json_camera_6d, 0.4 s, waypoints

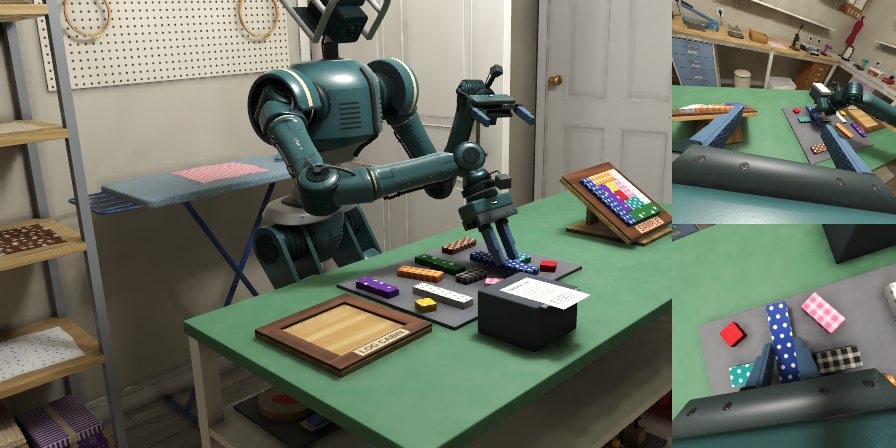R 334 64 1317, 34 93 -14, -80 20 -56, 28. L 419 -252 1632, 26 51 -82, -96 8 -26, 110. Base. Camera 481, -5 -96 -27
{"right": {"position": [0.334, 0.064, 1.317], "rotation": [0.495, -0.306, -0.813, -0.800, 0.204, -0.564], "gripper": 0.028}, "left": {"position": [0.419, -0.252, 1.632], "rotation": [0.067, -0.858, -0.509, -0.963, 0.079, -0.259], "gripper": 0.110}, "base": [0.000, 0.000, 0.000]}

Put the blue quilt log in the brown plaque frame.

{"right": {"position": [0.287, 0.031, 1.259], "rotation": [0.496, -0.306, -0.813, -0.800, 0.204, -0.565], "gripper": 0.001}, "left": {"position": [0.419, -0.252, 1.632], "rotation": [0.067, -0.858, -0.509, -0.963, 0.079, -0.259], "gripper": 0.110}, "base": [0.000, 0.000, 0.000]}
